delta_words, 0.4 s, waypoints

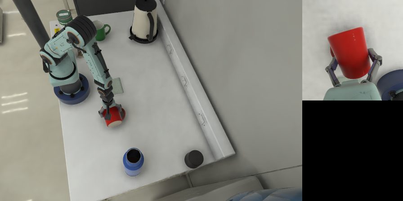R -115 868 376, 3 100 -8, -93 0 -37, 78. Camera 907, 8 88 46, 100 -9 0

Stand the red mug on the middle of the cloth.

R up 18 tipaway 1 cw 1 close 10
